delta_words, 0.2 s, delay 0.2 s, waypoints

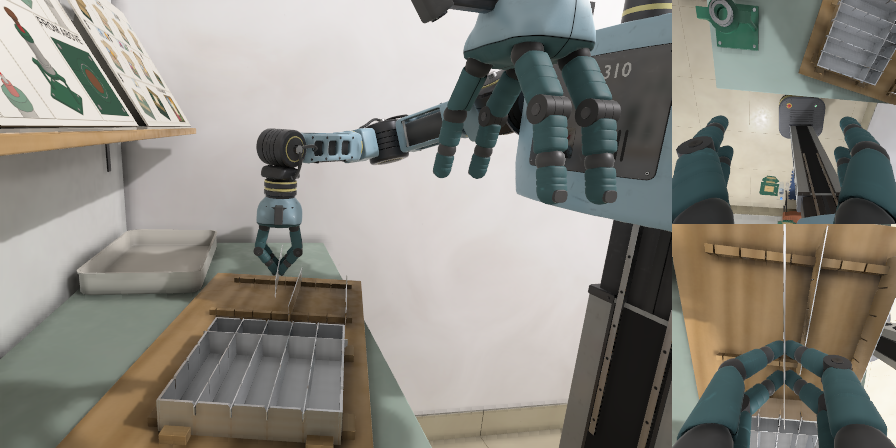R -97 256 740, -1 100 1, 100 1 8, 0, tips 19 -5 130, 19 6 130, -19 6 130, -19 -5 130. L 133 24 313, 0 100 0, -25 0 97, 112, tips 19 66 131, 19 -66 131, -19 -66 131, -19 66 131. Base. Camera 354, 1 22 97, 100 -5 0

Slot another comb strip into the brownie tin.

R right 18 up 3 near 114 tipaway 1 ccw 42 tipleft 1t500521487i500469478m500471479r500529480 L right 0 tipaway 0 B500500500
